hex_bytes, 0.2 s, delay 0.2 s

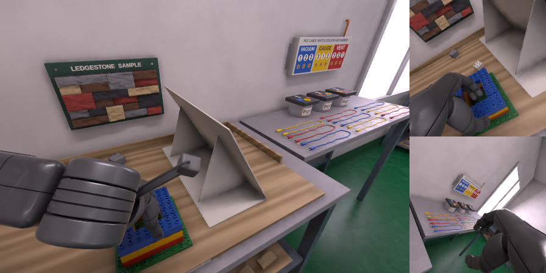R 385 65 262, 20 85 48, 33 -52 79, 50, tips 15 15 124, 24 80 126, 6 80 125, -10 40 66, -21 39 60. L -103 326 237, 18 98 8, 44 -1 -90, 41, tips 16 -17 124, 23 -74 126, 6 -74 125, -10 -42 57, -22 -41 52. Base. Camera 427, 0 48 88, 100 1 0

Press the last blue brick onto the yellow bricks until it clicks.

7EE80480B80080080079F80080080080080080080080080080080080080080080084D8658AB7D87AF7FF7B48008008008008008008008008008017FA80C800800800800800800
